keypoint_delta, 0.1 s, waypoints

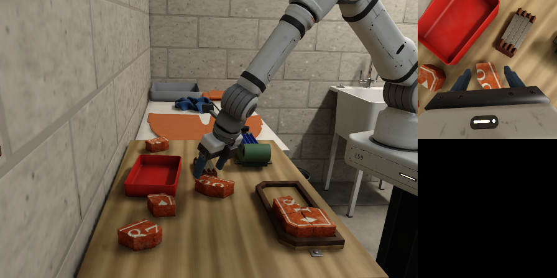R 12 371 831, -29 91 29, 71 0 71, 76. Base. Camera 436, 1 32 95, 100 -3 0

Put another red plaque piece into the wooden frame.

R501513500498500498499502498 B500500500
